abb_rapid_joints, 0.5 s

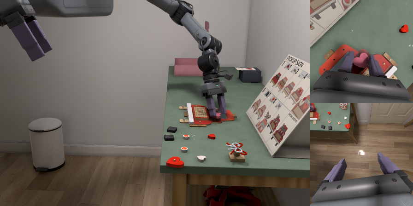R joints 44 111 -45 133 -54 16 -99, 353 -401 361, 32 30 -90, 70 -71 1, 94. L joints 33 61 -65 97 -40 -26 -100, 463 321 39, 34 -15 -93, -40 -92 0, 44. Torso joints 689. Camera 953 -817 456, -55 78 -30, 82 58 0
T_ROB_R: MoveAbsJ [44.1,110.7,-45.1,133.2,-54.2,16.1,-99.1], vmax, fine, tool0;
T_ROB_R: g_MoveTo 94.0;
T_ROB_L: MoveAbsJ [33.0,60.7,-65.5,97.4,-39.9,-25.5,-100.5], vmax, fine, tool0;
T_ROB_L: g_MoveTo 43.8;
Set_torso [688.6];

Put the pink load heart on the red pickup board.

T_ROB_L: MoveAbsJ [32.8,60.3,-65.6,96.8,-39.4,-25.5,-100.9], vmax, fine, tool0;
T_ROB_L: g_MoveTo 32.6;
